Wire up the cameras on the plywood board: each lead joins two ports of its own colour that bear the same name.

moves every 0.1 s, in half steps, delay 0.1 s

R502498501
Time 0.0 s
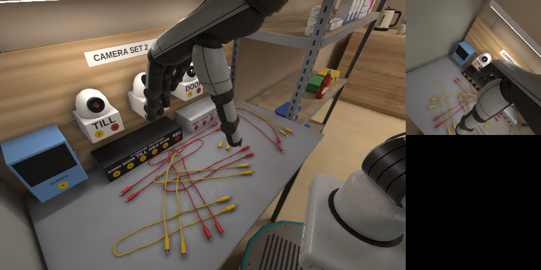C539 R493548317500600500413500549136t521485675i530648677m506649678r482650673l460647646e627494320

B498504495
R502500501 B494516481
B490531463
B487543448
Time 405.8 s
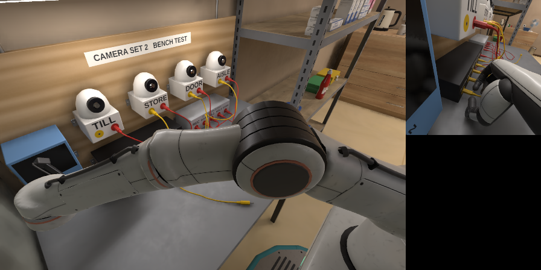C539 R430633353476589539570488571009t524545655i525588657m509563601r486558589l469556579e521543294

Rt501505500i501495500
Ri501495500
Rt500503500i501495500
Rt500503500i500495500
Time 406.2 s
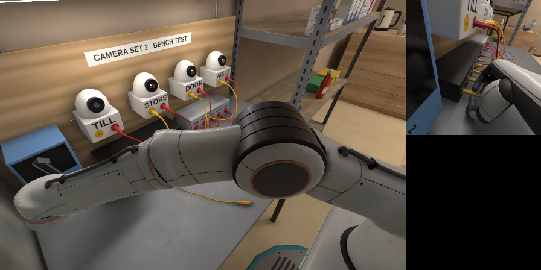C539 R430633353477589538570488571002t525549655i526584657m509561605r486557594l470555584e521543294

Rt500503500i500495500
Rt500499500i500495500
Rt500503498i501496498r500500499
Rt501511494i502490493m500500496r500500496l500501497
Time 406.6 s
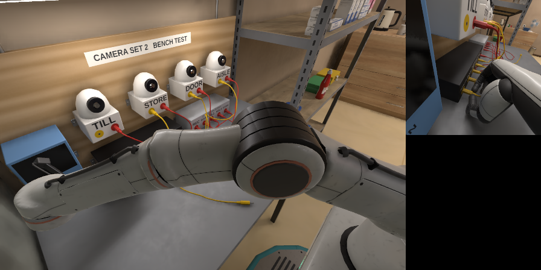C539 R430633353477589538570488571000t524551655i526579658m509561605r486557594l470555584e521543294

R503498500t502518490i503484489m500499495l501500496
Rt503519490i504482489m500500495r500500496l501501496
Rm500500495r500500496l501501496
Rm500500495r500500496
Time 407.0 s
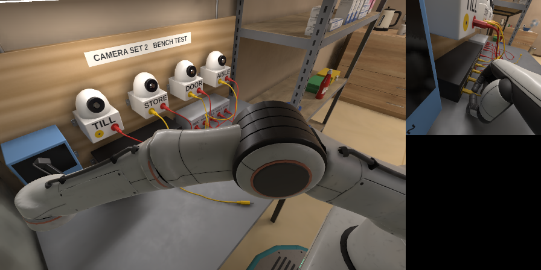C539 R430634353477589538570488571000t525554653i526577655m509561600r486557590l470556580e521543294

Rt503521489i504480489m500500496r500501496l500501497
Rt503524487i505478487m500500496r500501496l500501497
Rt503525486i505478485
Rt502517490i503485490m500500501r500500501l501499501
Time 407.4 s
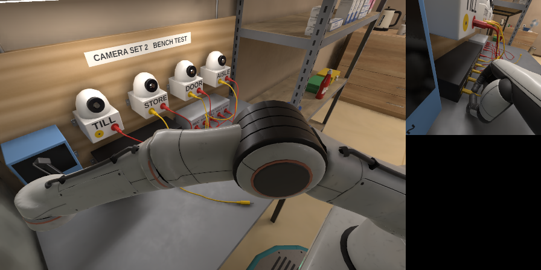C539 R431633353477589538570488571000t525554654i526576656m509561595r486558585l470557577e521543294

R503498500t500501497i500501497m499500507r499501505l501497504
Rt499490500i498512500m499500509r500499505l501498508
Rt499488501i498514501m500501509r500500503l500499507
Rt499489502i497512502m500500503r500500503
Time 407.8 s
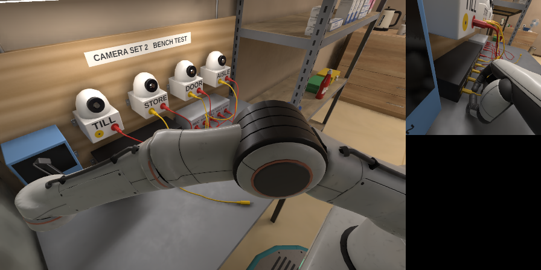C539 R431633353477589539570488571000t525552653i526581654m509561600r486558588l470555580e521543294

Rt500496501i499504501m500500503r500500503
Ri499500500r500500503
Rt500501500i500499500r500500503
hold
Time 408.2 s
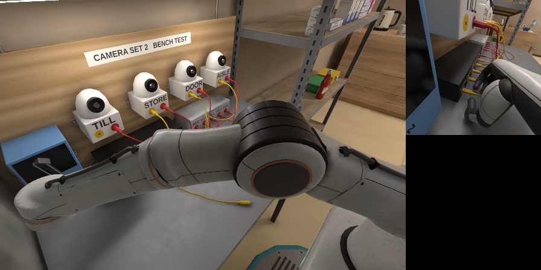C539 R431633352477589539570488571013t524542655i525592657m509561605r486557592l470555584e521543294

R504496498m500501500
R513486487500502500500i500499500
R525474476500504500500
R539466462499510502500
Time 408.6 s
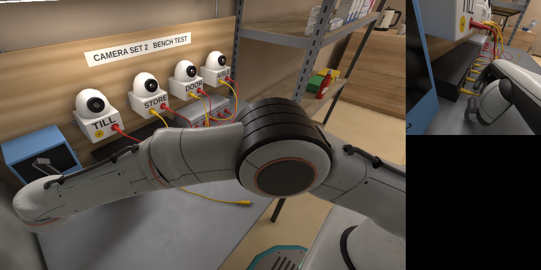C539 R432632351477589539570488570013t524543655i525591657m509562605r486557594l470555584e522541293

R555466452499516502500
R571468445499522502500
R583474446500528500500
R592478454498532499500
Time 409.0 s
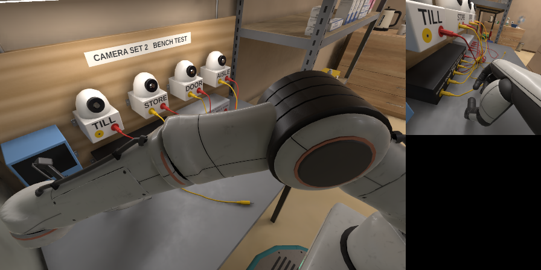C539 R442626341479589540577489563013t524543655i525591657m509562605r486557594l470555584e527531289

R596482465497534500500
R600486481497536500500
R602490498497536500500
R601492518497538500500
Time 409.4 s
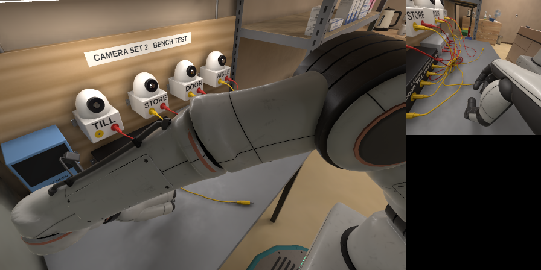C539 R466622334489589544591492540012t524543655i525591657m509562605r486557594l470555584e535522288

R596494532496538499500
R589496539496540499500
R587496545498540499500
R583498550500538500500
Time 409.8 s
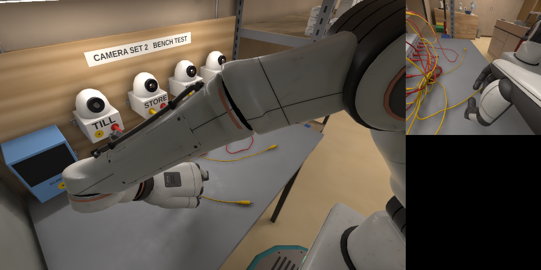C539 R486621340500590543599494513012t524543655i525591657m509562605r486557594l470555584e542515293

R581500553499538502500
R577498555499538502500
R577498558500538500500
R577500558500538500500
